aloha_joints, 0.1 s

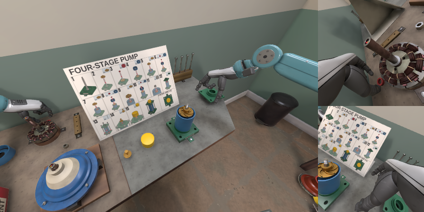R joints 86 70 -71 98 103 -57 3, 538 -301 141, -14 31 -94, 91 42 0, 60, tips 16 -4 125, 15 98 126, 6 44 74. L joints 79 51 -63 46 106 -66 -78, 634 441 40, 15 9 -98, -51 86 0, 19, tips 15 -23 125, 15 -70 125, 6 -44 74. Torso joints 226. Base. Camera 182 -16 481, 68 -14 -72, -20 -98 0
[1.384, 0.882, -1.095, 0.802, 1.855, -1.154, -1.360, 0.20, 0.015, -0.023, 0.125, 0.015, -0.070, 0.125, 0.006, -0.044, 0.074, 1.497, 1.228, -1.240, 1.705, 1.805, -0.996, 0.058, 0.62, 0.016, -0.004, 0.125, 0.015, 0.098, 0.126, 0.006, 0.044, 0.074, 0.226, 0.000, 0.000, 0.000]

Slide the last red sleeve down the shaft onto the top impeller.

[1.358, 0.865, -1.086, 0.773, 1.859, -1.137, -1.389, 0.19, 0.015, -0.023, 0.125, 0.015, -0.070, 0.125, 0.005, -0.044, 0.074, 1.497, 1.228, -1.240, 1.705, 1.805, -0.996, 0.058, 0.62, 0.016, -0.004, 0.125, 0.015, 0.098, 0.126, 0.006, 0.043, 0.073, 0.226, 0.000, 0.000, 0.000]
